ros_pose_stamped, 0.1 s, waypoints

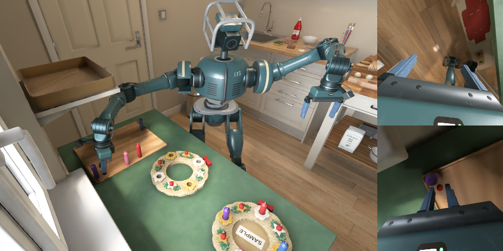R 512 -563 42, 11 -19 -98, -85 -53 1, 26. L 408 349 237, 0 0 -100, 0 -100 0, 110. Base. Camera 1138 -190 705, -82 0 -58, 0 100 -1
right_pose: {position: {x: 0.5123, y: -0.5630, z: 0.0424}, orientation: {x: 0.869, y: -0.482, z: 0.095, w: 0.057}}
right_gripper: {position: 0.0260}
left_pose: {position: {x: 0.4078, y: 0.3490, z: 0.2365}, orientation: {x: -1.000, y: -0.001, z: 0.000, w: 0.000}}
left_gripper: {position: 0.1100}
base: {forward: 0.0000, left: 0.0000, turn_left: 0.000}

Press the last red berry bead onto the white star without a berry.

right_pose: {position: {x: 0.5122, y: -0.5631, z: 0.0323}, orientation: {x: 0.869, y: -0.483, z: 0.092, w: 0.057}}
base: {forward: 0.0001, left: 0.0001, turn_left: 0.000}
